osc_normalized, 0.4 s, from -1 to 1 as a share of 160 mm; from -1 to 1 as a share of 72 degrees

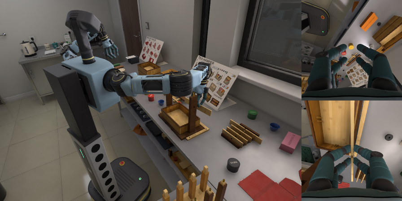R 445 -435 150, -15 2 -99, 97 -19 -16, 0, tips 19 -7 130, 19 9 130, -19 8 130, -19 -7 130. L 411 296 344, 23 -18 -96, 93 32 16, 22, tips 19 19 131, 19 -19 131, -19 -19 131, -19 19 131. Base. Camera -344 -840 753, 59 60 -54, 67 -74 -9

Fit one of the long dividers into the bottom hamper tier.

[-0.210, 0.335, -0.134, 0.009, 0.062, 0.058, 1.00, 0.000, 0.000, 0.000, 0.000, 0.000, 0.000, 0.000, 0.000, 0.000, 0.000, 0.000, 0.000, 0.000, 0.002, -0.001, 0.000, 0.000, 0.000, 0.61, 0.000, 0.000, 0.000, 0.000, 0.000, 0.000, 0.000, 0.000, 0.000, 0.000, 0.000, 0.000, 0.000, 0.000, 0.000]
